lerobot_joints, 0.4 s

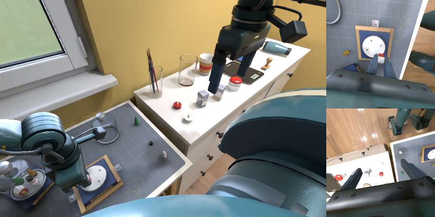R joints 40 113 -14 130 -58 99 -149, 249 -377 324, 0 0 -100, 0 100 0, 110. L joints 107 13 -120 111 -83 61 -6, 358 20 100, 0 0 -100, -99 13 0, 17. Torso joints 358. Base. Camera 94 -50 530, 57 -44 -69, -61 -79 0
{"right_j1.pos": 40.4, "right_j2.pos": 113.5, "right_j3.pos": -14.5, "right_j4.pos": 130.0, "right_j5.pos": -58.1, "right_j6.pos": 98.7, "right_j7.pos": -148.8, "right_grip.pos": 100, "left_j1.pos": 106.9, "left_j2.pos": 13.4, "left_j3.pos": -119.5, "left_j4.pos": 111.2, "left_j5.pos": -82.7, "left_j6.pos": 60.8, "left_j7.pos": -5.9, "left_grip.pos": 15, "t1.pos": 357.7, "forward.pos": 0.0, "left.pos": 0.0, "turn_left.pos": 0.0}

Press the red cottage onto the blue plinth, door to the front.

{"right_j1.pos": 40.3, "right_j2.pos": 113.5, "right_j3.pos": -14.3, "right_j4.pos": 129.9, "right_j5.pos": -58.0, "right_j6.pos": 98.8, "right_j7.pos": -148.8, "right_grip.pos": 100, "left_j1.pos": 106.0, "left_j2.pos": 14.4, "left_j3.pos": -121.1, "left_j4.pos": 109.6, "left_j5.pos": -83.1, "left_j6.pos": 59.8, "left_j7.pos": 0.6, "left_grip.pos": 1, "t1.pos": 357.2, "forward.pos": 0.0, "left.pos": 0.0, "turn_left.pos": 0.0}
